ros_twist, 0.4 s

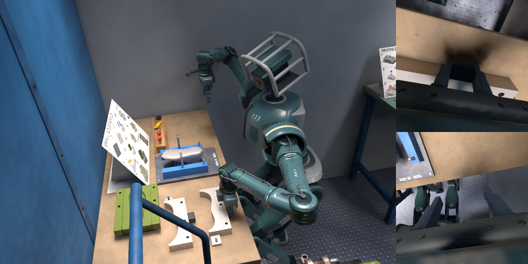R 302 -254 1047, 0 0 -100, 11 -99 0, 78. L 290 313 815, 4 0 -100, -8 100 0, 35. Base. Camera 404 1221 1818, -2 -83 -55, -99 8 -8

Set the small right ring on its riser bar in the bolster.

right_twist: {linear: {x: 0.000, y: 0.000, z: 0.000}, angular: {x: 0.00, y: 0.00, z: 0.00}}
right_gripper: {position: 0.078}
left_twist: {linear: {x: 0.030, y: -0.086, z: 0.166}, angular: {x: -0.02, y: 0.00, z: 0.37}}
left_gripper: {position: 0.000}
cmd_vel: {linear: {x: 0.000, y: 0.000}, angular: {z: 0.000}}
